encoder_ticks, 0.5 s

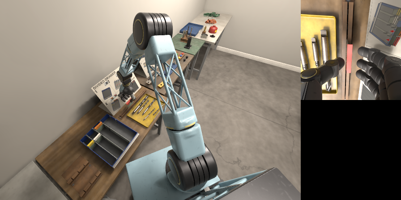R joints 2 47 13 103 -17 30 -14, 727 100 100, 3 2 -100, 81 59 3, 27, tips 0 -26 176, 30 24 178, 0 24 178, -30 24 178. Torso joints 596. Camera 11 176 942, 59 -23 -78, -36 -93 0
2069,2585,2198,3215,1853,2395,1885,27,0,-26,176,30,24,178,0,24,178,-30,24,178,596

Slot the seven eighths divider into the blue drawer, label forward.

2063,2608,2187,3225,1845,2352,1890,27,0,-27,175,30,24,178,0,24,178,-30,24,178,596
